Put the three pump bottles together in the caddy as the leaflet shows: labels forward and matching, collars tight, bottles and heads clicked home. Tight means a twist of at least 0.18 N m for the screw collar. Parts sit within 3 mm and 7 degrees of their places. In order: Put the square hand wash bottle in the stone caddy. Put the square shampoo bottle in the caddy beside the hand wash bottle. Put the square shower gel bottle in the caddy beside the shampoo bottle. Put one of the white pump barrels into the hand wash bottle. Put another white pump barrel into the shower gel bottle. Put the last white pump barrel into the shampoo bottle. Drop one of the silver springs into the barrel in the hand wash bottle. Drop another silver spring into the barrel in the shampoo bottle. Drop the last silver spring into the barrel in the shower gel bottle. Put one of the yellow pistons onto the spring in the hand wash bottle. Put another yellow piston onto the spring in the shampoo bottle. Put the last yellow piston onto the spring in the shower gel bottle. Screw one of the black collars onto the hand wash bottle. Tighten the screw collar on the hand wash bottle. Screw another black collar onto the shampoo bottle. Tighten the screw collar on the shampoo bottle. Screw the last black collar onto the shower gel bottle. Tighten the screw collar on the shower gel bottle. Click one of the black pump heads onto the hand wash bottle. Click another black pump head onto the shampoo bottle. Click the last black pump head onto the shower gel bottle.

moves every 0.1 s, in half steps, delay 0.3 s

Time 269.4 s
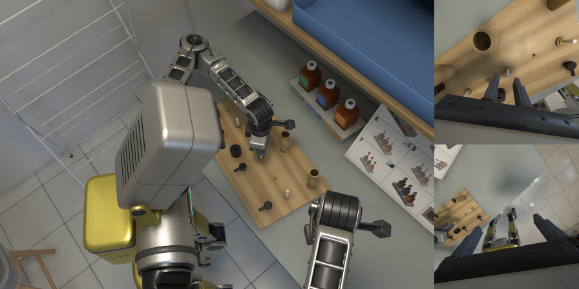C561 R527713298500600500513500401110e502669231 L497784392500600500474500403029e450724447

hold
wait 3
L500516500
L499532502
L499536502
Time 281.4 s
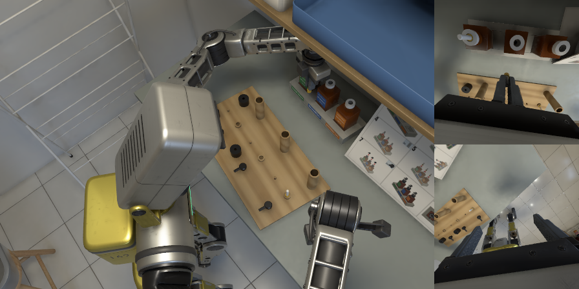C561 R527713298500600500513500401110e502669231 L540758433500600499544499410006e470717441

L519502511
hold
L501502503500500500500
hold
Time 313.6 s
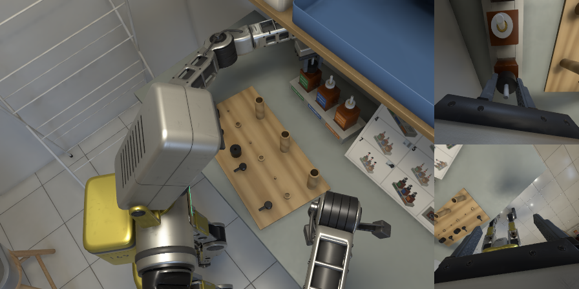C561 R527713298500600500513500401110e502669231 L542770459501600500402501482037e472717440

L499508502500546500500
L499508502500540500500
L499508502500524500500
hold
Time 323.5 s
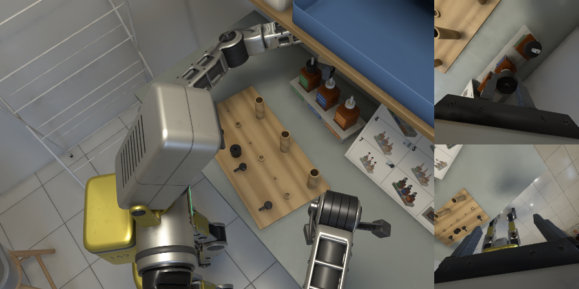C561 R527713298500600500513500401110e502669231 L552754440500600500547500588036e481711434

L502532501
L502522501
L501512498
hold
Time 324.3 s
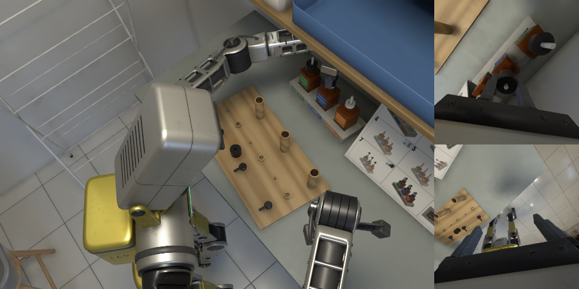C561 R527713298500600500513500401110e502669231 L555764439501600501547499588036e482715432

L500464500
L500464500
L498470499
L491478504
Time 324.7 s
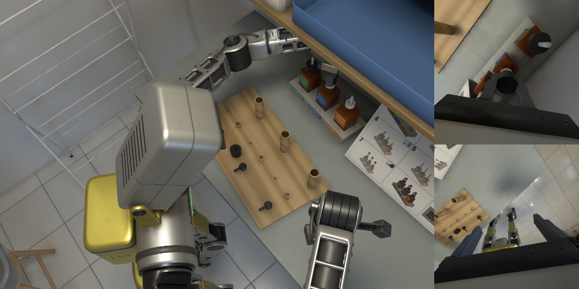C561 R527713298500600500513500401110e502669231 L555760439501600501548499588036e482713433

L481484510
L477492512
L478498511
L487500507
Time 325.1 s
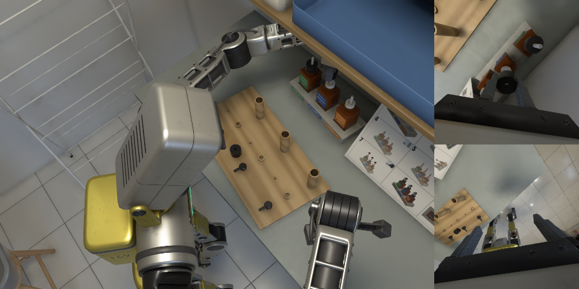C561 R527713298500600500513500401110e502669231 L553754440501600501548499588036e482710433

hold
hold
hold
hold
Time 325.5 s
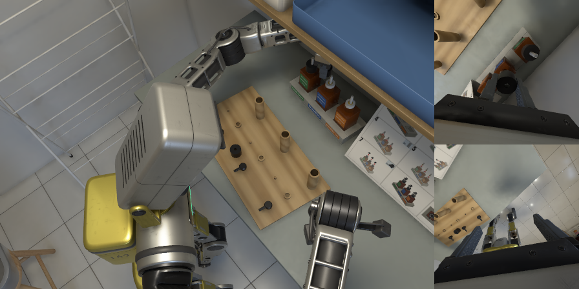C561 R527713298500600500513500401110e502669231 L550753441501600501548499588036e478711436

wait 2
L513504493
L524508486
L524518486
L517528491
L509538496500500500500
L503540499
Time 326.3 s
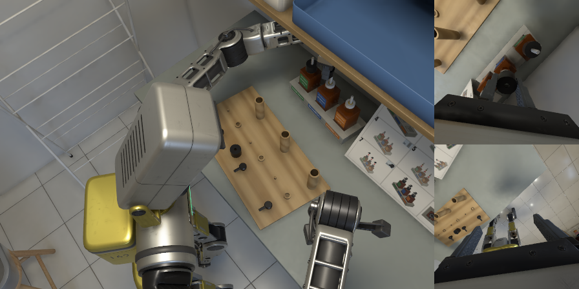C561 R527713298500600500513500401110e502669231 L552754440501600500548499588036e481711434

L502534501
L500526500
L500514500
hold
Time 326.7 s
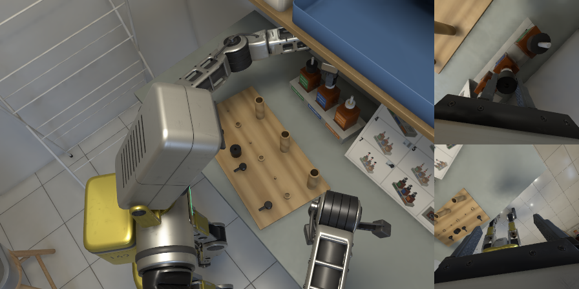C561 R527713298500600500513500401110e502669231 L555762439501600501548499588036e483714432

hold
hold
L498506499
L498512499
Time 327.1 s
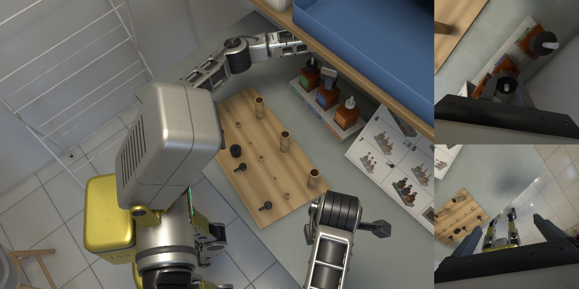C561 R527713298500600500513500401110e502669231 L555765439501600501548499588036e482715432

L500518500499500502500
L500520500499508502500
L500520500500548500500
L500522500501590503500
L499510502501608503500e498494499
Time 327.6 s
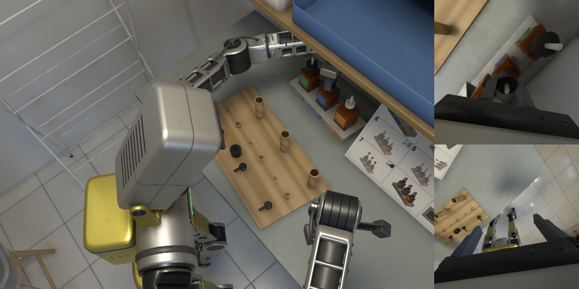C561 R527713298500600500513500401110e502669231 L554767439500600500548500588036e482716432

L499510502500612500500e496494503
L499510502500612500500e501496503
L499510502502614501500
L499510502502614501500
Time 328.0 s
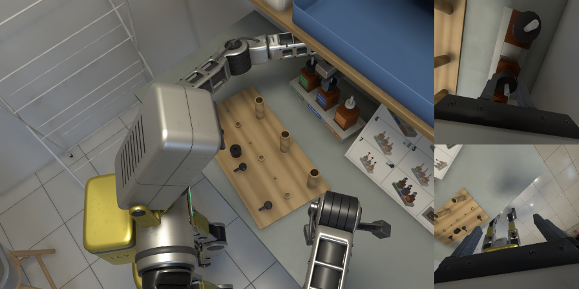C561 R527713298500600500513500401110e502669231 L554768439500600500587500550036e482716432

L499510502502612501500
L500510500500612500500
L502510501500614500500
L502510501500614500500e500494500
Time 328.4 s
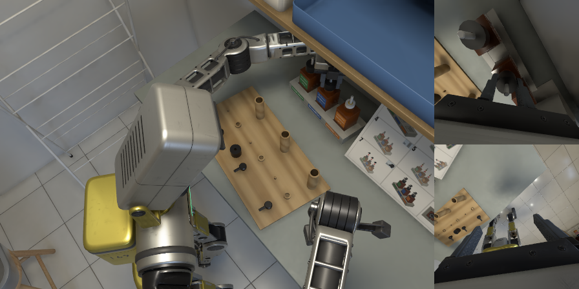C561 R527713298500600500513500401110e502669231 L554769439500600500595500468036e482715432

L500510500501614498500
L500510500501614498500
L502510501500612500500
L502510501500612500500
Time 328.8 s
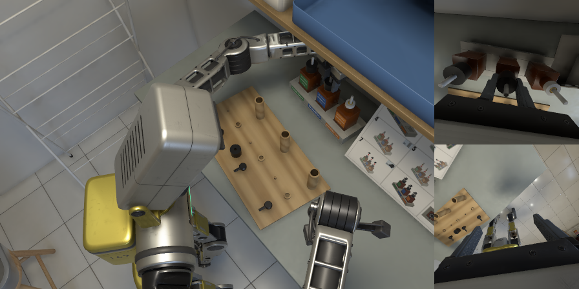C561 R527713298500600500513500401110e502669231 L554769439500600500538500408036e483715432

L501510498500614500500
L501510498500614500500
L501510498500614500500e499496502
L500510500500614500500e496494503
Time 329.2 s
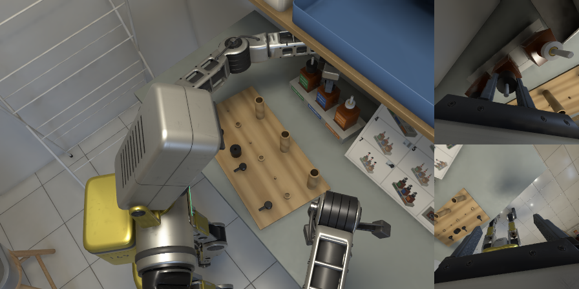C561 R527713298500600500513500401110e502669231 L554769439500600500456500410036e482715432

L500510500500614500500
L500510500499612502500
L500510500499612502500
L498510499500614500500
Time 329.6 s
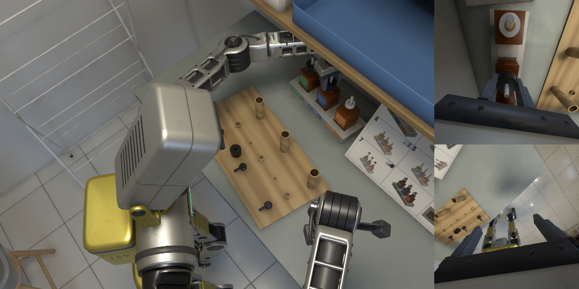C561 R527713298500600500513500401110e502669231 L554769439500600501404501474036e482714433

L498510499500614500500
L498510499499614502500e497496501
L498510499499606502511
L498510499499566502500
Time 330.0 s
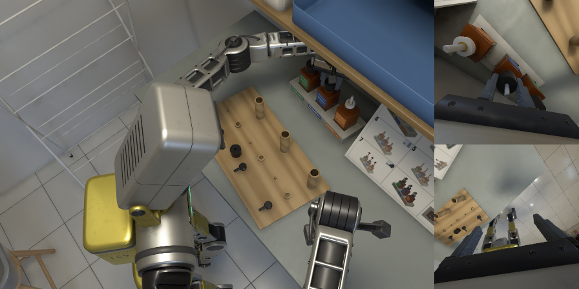C561 R527713298500600500513500401110e502669231 L555769439501600501416500555036e482714433

L498510499499524502500
hold
L500496500500492500500
L500494500500450500500
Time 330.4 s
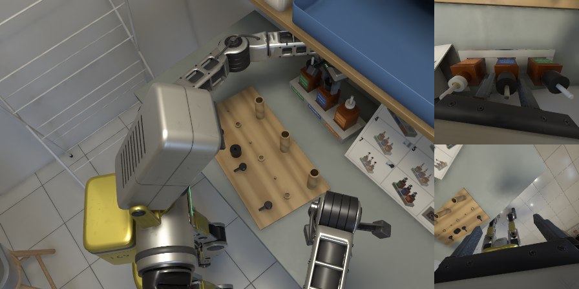C561 R527713298500600500513500401110e502669231 L554770439500600500472500596047e482714433

L500494500500406500500
L500496500500386500500
L500498500500382500500e497498501
L500500500500382500500
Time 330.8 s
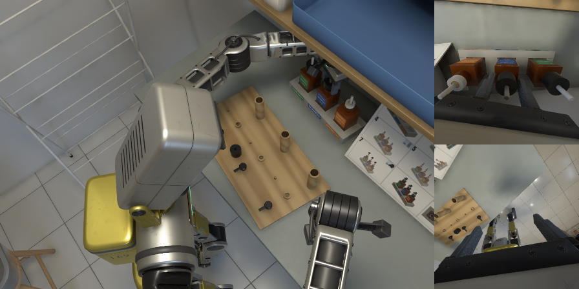C561 R527713298500600500513500401110e502669231 L554770439500600500459500591047e482714433

L502500501500382500500
L500502500500382500500
L500500500500382500500e502496501
L500500500500382500500
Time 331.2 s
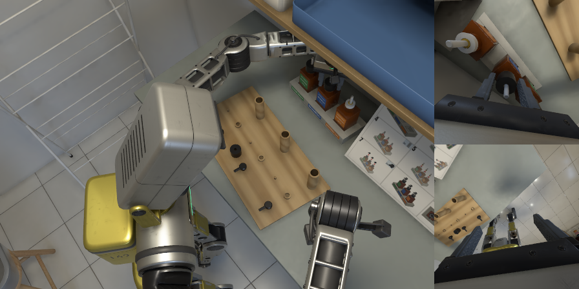C561 R527713298500600500513500401110e502669231 L554769439500600500404500527047e482714433

L500498500500380500500
L498500499500382500500
L500500500500382500500
L500502500500382500500
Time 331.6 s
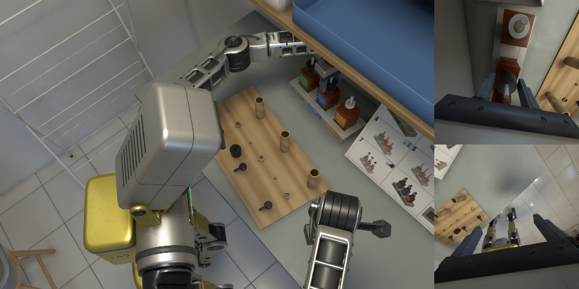C561 R527713298500600500513500401110e502669231 L554769439501600500419501442047e482714433

L500500500500382500500e503498499
L500500500500382500500
L500500500500382500500
L500502500498382499500
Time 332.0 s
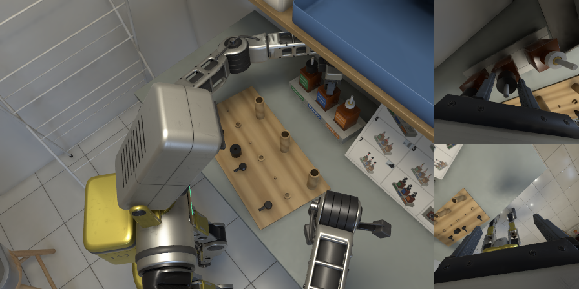C561 R527713298500600500513500401110e502669231 L554769439500600501495501400047e482715433

L500500500498382499500
L500500500500382500500e500498500
L500500500500390500476
L500500500500432500500
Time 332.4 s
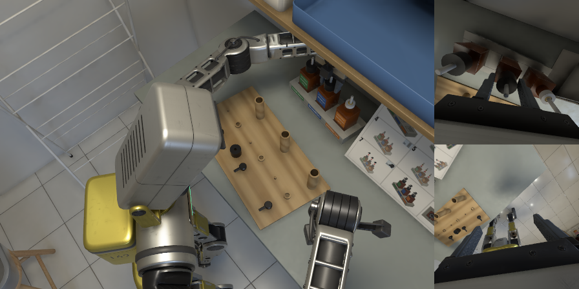C561 R527713298500600500513500401110e502669231 L554769439500600500575500433047e482716432

L500500500500476500500
hold
hold
hold
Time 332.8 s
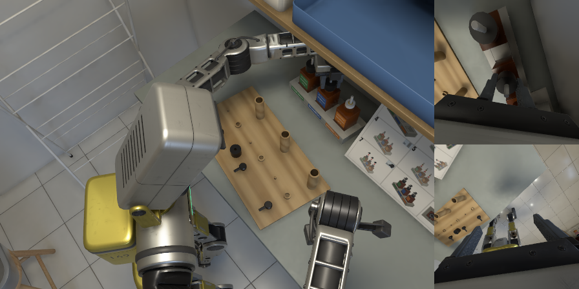C561 R527713298500600500513500401110e502669231 L554769439500600500600500501037e482716432

L499504502500550500500
L499508502500598500500
L500508500500616500500
L500508500500620500500e499496502
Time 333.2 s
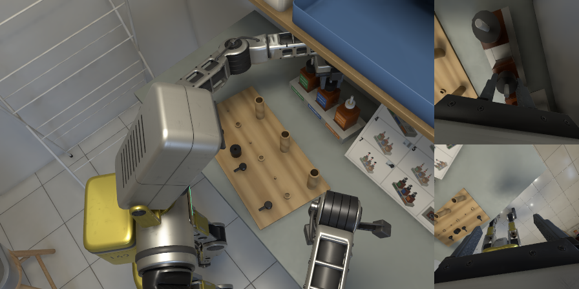C561 R527713298500600500513500401110e502669231 L554769439500600500600500498037e482716432

L500508500500620500500e499496502
L500508500500620500500e502498501
L500508500500620500500e502498501
L500508500500618500500
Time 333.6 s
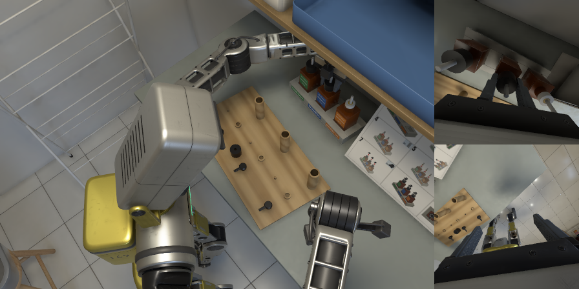C561 R527713298500600500513500401110e502669231 L554769439500600500563500422037e482715432

L500508500500618500500
L500508500500620500500
L500508500500620500500
L500508500500620500500
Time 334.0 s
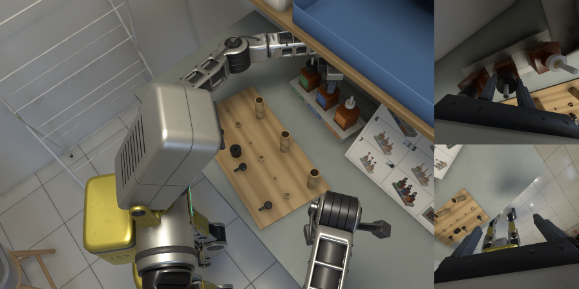C561 R527713298500600500513500401110e502669231 L554769439500600500479500402037e482715433

L500508500500620500500e502496501
L500508500500620500500e499494502
L500508500500620500500e499496502
L500508500500620500500
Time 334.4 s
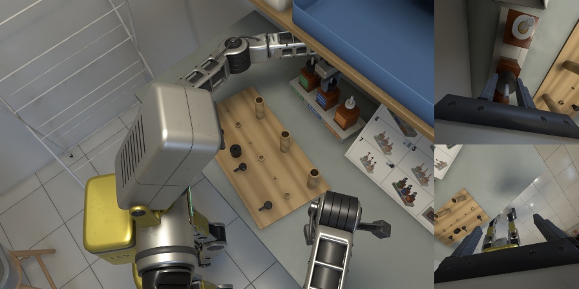C561 R527713298500600500513500401110e502669231 L554770439500600500411500455037e482715432

L500508500500620500500
L500508500500618500500
L500508500500618500500
L500508500500612500511
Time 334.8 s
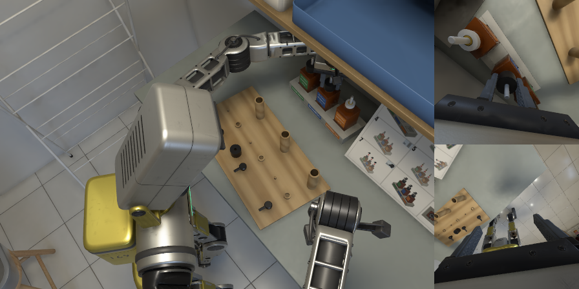C561 R527713298500600500513500401110e502669231 L554770439500600500409500542037e482714433

L500508500500570500500
L500508500500526500500
hold
L500498500500492500500
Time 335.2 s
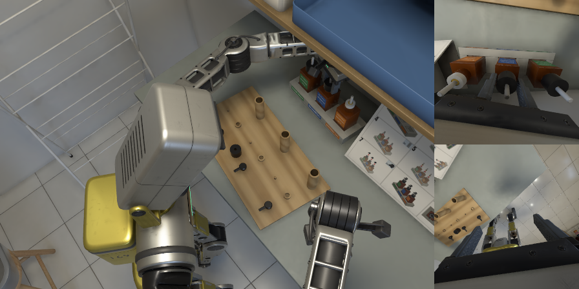C561 R527713298500600500513500401110e502669231 L554770439500600500469500595048e482714432

L500496500500450500500e497494501
L500494500500406500500
L500494500500386500500
L500498500500382500500
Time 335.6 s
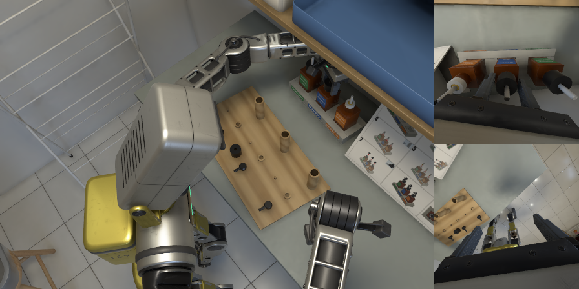C561 R527713298500600500513500401110e502669231 L554771439500600500466500594048e482715432

L500500500500382500500e502496501
L500500500500382500500
L500500500500382500500
L498502499500382500500
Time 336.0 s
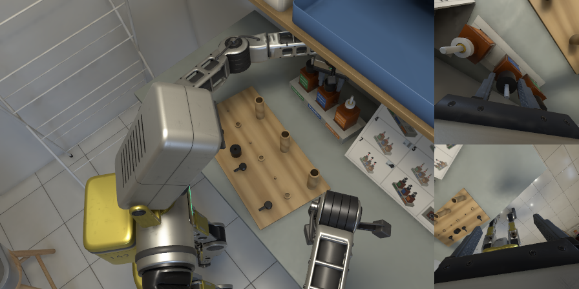C561 R527713298500600500513500401110e502669231 L554770439500600500407500537048e482714432

L500500500500382500500
L500498500500382500500e500500500
L500500500500382500500
L500500500500382500500
